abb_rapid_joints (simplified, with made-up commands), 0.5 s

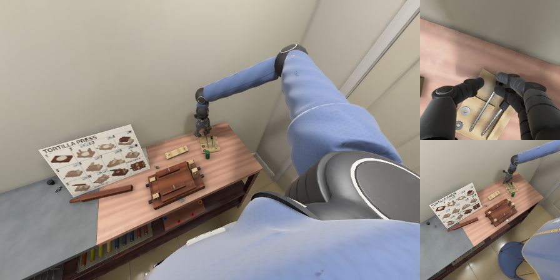R joints 92 46 -120 97 -57 -13 -139, 796 -365 923, 18 -6 -98, 15 -99 8, 22, tips 0 -23 176, 15 22 178, -15 20 177. Torso joints 891. Base. Head -30 49. Camera 125 -47 1703, 57 -32 -76, -50 -87 0
MoveAbsJ [91.6,46.5,-120.3,97.4,-56.5,-13.1,-139.5], v10, fine, tool0;
g_MoveTo 21.6;
Set_thumb [0.0,-23.3,176.4];
Set_index [15.2,21.9,178.0];
Set_middle [-15.2,19.6,176.9];
Set_torso [890.8];
Set_base [0.0,0.0,0.0];
Set_head [-29.8,48.7];

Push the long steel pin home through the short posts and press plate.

MoveAbsJ [91.8,47.3,-119.9,96.5,-55.9,-11.6,-141.3], v30, fine, tool0;
g_MoveTo 23.9;
Set_thumb [0.0,-23.6,176.5];
Set_index [15.2,21.8,177.8];
Set_middle [-15.2,23.6,178.9];
Set_base [0.2,-0.1,0.0];
